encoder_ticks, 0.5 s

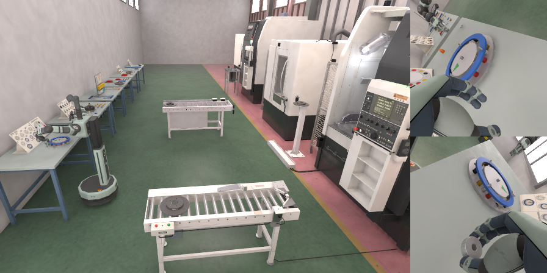R joints 129 59 -15 56 -38 -79 -99, 409 -531 943, 0 0 -100, 15 99 0, 22, tips 12 23 104, 20 58 105, 4 57 105, -8 35 48. L joints 131 52 39 112 30 -35 -111, 426 185 970, 0 0 -100, -1 100 0, 35, tips 12 -16 104, 20 -63 105, 5 -63 105, -8 -34 55. Torso joints 738. Base. Camera -1189 3054 2307, -12 -91 -41, -99 12 1
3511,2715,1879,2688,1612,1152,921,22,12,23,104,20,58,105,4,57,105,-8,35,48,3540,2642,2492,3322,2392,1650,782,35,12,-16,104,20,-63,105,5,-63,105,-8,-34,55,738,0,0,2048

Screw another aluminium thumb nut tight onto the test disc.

3473,2456,1787,2858,1448,1166,741,8,14,43,97,18,45,102,4,47,101,-9,36,47,3542,2643,2492,3324,2393,1650,782,35,12,-15,104,20,-63,105,5,-63,105,-8,-34,56,738,0,0,2048
